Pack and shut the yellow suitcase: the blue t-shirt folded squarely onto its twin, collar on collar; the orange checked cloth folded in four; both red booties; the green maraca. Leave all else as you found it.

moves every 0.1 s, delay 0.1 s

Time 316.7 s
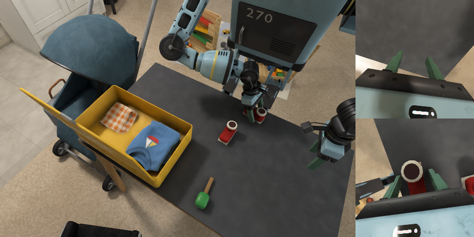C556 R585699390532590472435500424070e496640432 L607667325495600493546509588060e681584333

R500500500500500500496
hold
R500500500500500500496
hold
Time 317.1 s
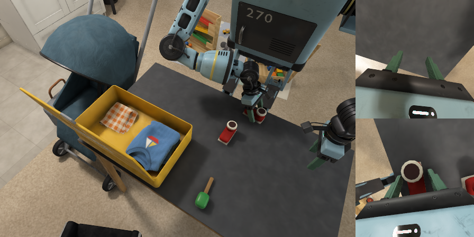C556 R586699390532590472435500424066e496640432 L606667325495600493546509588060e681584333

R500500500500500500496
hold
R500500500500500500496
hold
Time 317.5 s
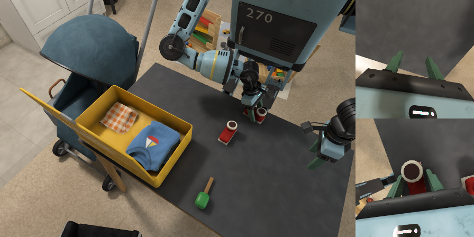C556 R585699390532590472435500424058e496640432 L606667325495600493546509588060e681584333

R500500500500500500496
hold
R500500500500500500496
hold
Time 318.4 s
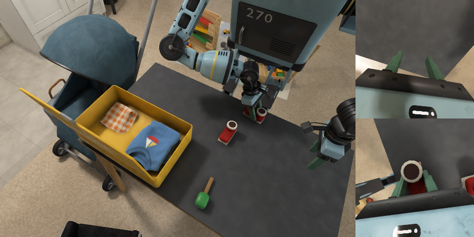C556 R586699390532590472435500424042e496640432 L606667325495600493546509588060e681584333

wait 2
R500495500
R499489500
R499486500e497492493
R499486500e497492493
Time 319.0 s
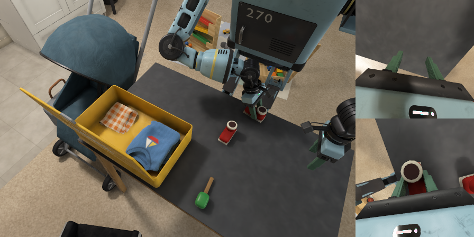C556 R585696390533590472435500424041e495640431 L606667325495600493546509588060e681584333

R498485500
R497485500
R497484501
R496484501
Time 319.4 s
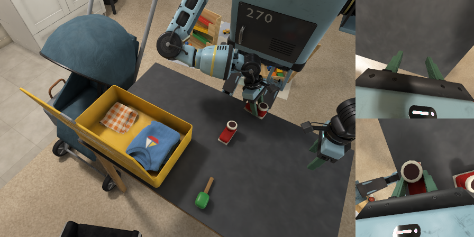C556 R584689390532590472435500424041e493637429 L606667325495600493546509588060e681584333

R496484501
R495484500
R494485500
R494486501
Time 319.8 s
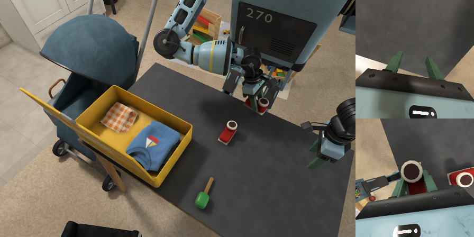C556 R582682390533590472435500424041e491634428 L607667325495600493546509588060e681584333

R493487501501501500500
R492487501501503500500
R489488499500505500500
R486488498500507500500
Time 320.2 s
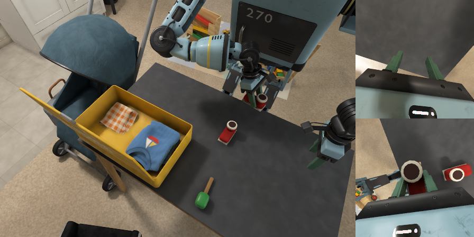C556 R579676391532590472433501426041e488631428 L607667325495600493546509588060e681584333

R482488497500508501500
R479487496500508500500
R474488495500509500500
R471489494500509500500e481487512
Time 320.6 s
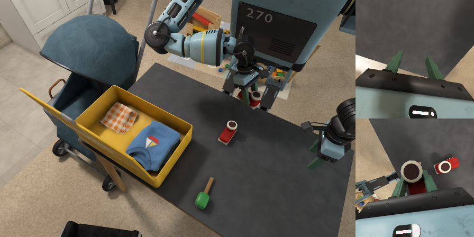C556 R571671390528591468424500435041e483629431 L607667325495600493546509588060e681584333

R468489493500509500500
R466489492500509500500
R464491492500509500500
R462492492500509500500
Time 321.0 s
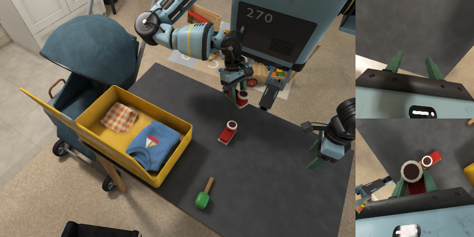C556 R556666387523590464416500446041e475623438 L606667325495600493546509588060e681584333

R461494492500510500500
R461496492500510500500
R461497492500510501500
R460499492500510501500
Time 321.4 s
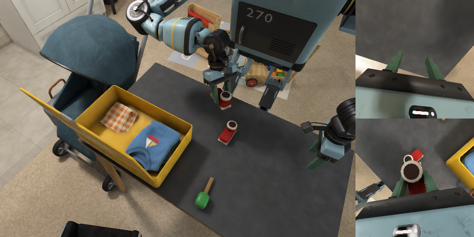C556 R539664384518591461409500459041e467618448 L606667325495600493546509588060e681584333

R458500493500511500500e487487523
R456500494500512500500e487486524
R452500493500512500500
R450501493500512500500
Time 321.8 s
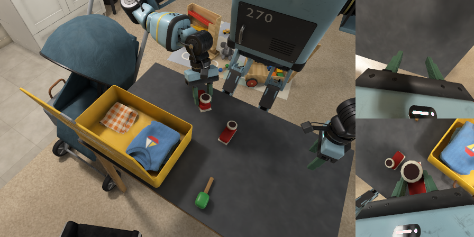C556 R520664381511591459403500475041e462613458 L606667325495600493546509588060e681584333

R448501494500512500500
R446500494500512500500
R445500494500511501500
R445500494500511501500
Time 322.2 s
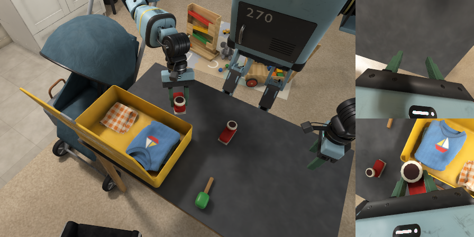C556 R497664378504591458400501492041e458608468 L606667325495600493546509588060e681584333

R446501494500512500500
R447501494500512500500e497491508
R449501494500511500500
R451500494500511501500
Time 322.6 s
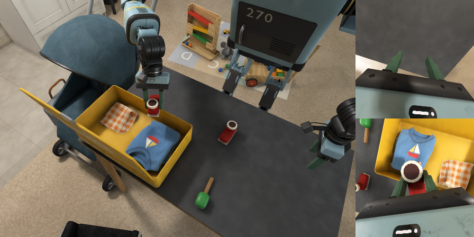C556 R474664376496591458400500510041e457605473 L606667325495600493546509588060e681584333

R454500494499512501500
R457501494499511501500
R461501495500511500500
R465500495500511500500
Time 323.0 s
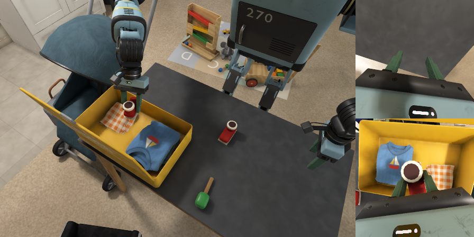C556 R454665374489590459403500526041e457604473 L606667325495600493546509588060e681584333

R469500495500510500500
R474501495500509500500
R478502495500508501500
R480503495500506501500
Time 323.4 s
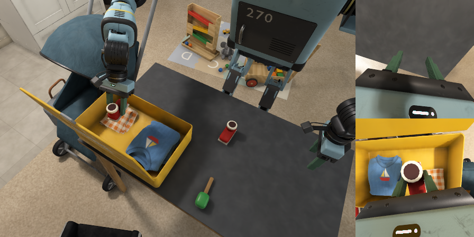C556 R441665372484591461408501540041e457604470 L606667325495600493546509588060e681584333

R482504495500504500500
R483506496500503500500
R484508496500503500500e501500492
R486510496500503500500
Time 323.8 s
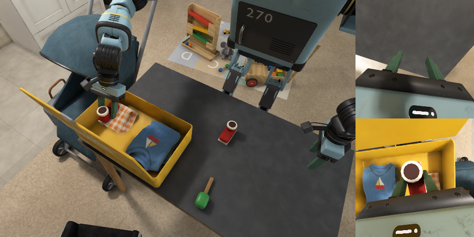C556 R433667370481591462411500546041e458605466 L606667325495600493546509588060e681584333

R487510496500502501500
R489511497500502501500
R490511497500503500500
R490511498500503500500
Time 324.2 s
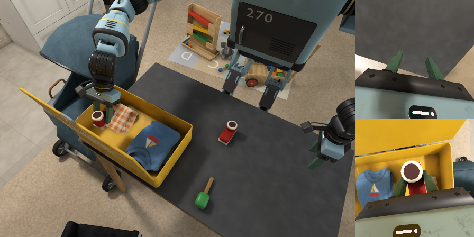C556 R428672369479591463413500549041e458606463 L606667325495600493546509588060e681584333

R492511497500502500500
R493511498500502500500
R494511498500502500500
R495510498500502500500
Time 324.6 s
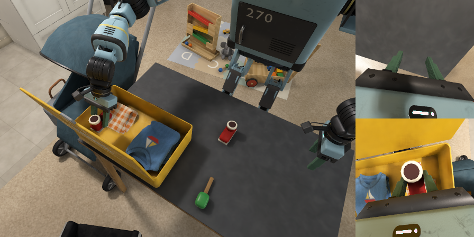C556 R424677368478591464415500552041e460609459 L606667325495600493546509588060e681584333

R496508497
R497507498500501501500
R499505499
R499502500500501500500
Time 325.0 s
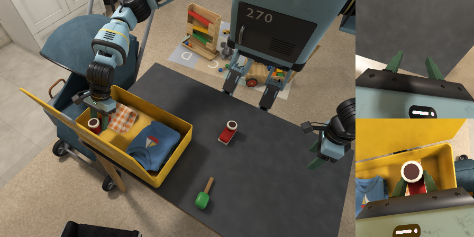C556 R423680367477591465416500554041e461611456 L606667325495600493546509588060e681584333

hold
hold
R499502498
R497505496
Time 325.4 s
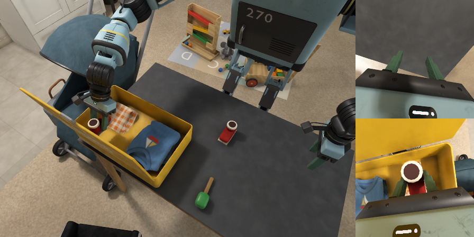C556 R423681367477591465416500554041e461611456 L606667325495600493546509588060e681584333

R495508495
R494509495
R494509496
R496510496
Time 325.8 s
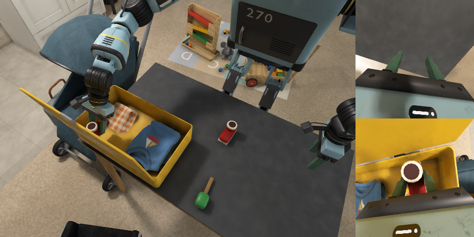C556 R420684365477591465416500554041e463612452 L606667325495600493546509588060e681584333

R497512497
R498513498
R498512499
R499512498
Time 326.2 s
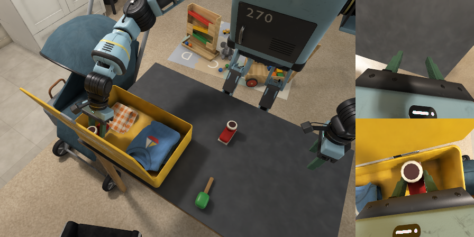C556 R419689364477591465416500554041e465615449 L606667325495600493546509588060e681584333

R499512499
R499512499
R499511500
R500510500
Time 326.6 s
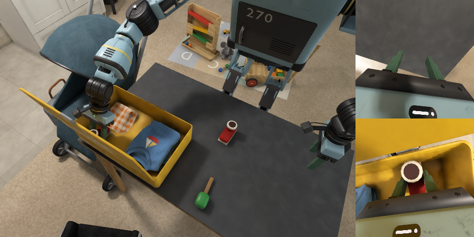C556 R419695364477591465416500554041e468617445 L607667325495600493546509588060e681584333

R500509499
R500506499
R500503500
R500502500500500500521
